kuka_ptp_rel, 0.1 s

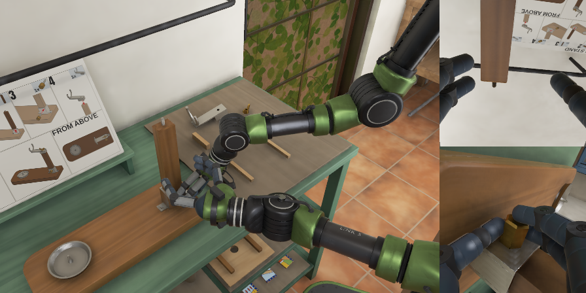R joints -24 12 71 -3 -60 -47, 598 70 69, 45 69 -57, -3 65 76, 10, tips 0 -15 145, 12 8 144, -12 17 147. L joints -11 -19 103 -104 -23 16, 556 129 245, 88 -48 1, 48 88 -2, 72, tips 0 45 145, 12 -44 147, -12 -44 147. Torso joints 786. Base. Camera 264 657 859, 27 -69 -67, -94 -35 -1

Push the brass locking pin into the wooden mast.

R: GRIP(0.0)
R: SET_thumb({thumb_x 0.0, thumb_y -5.4, thumb_z 1.7})
R: SET_index({index_x 0.0, index_y 1.7, index_z 0.8})
R: SET_middle({middle_x 0.0, middle_y 7.7, middle_z 3.7})
L: GRIP(71.7)
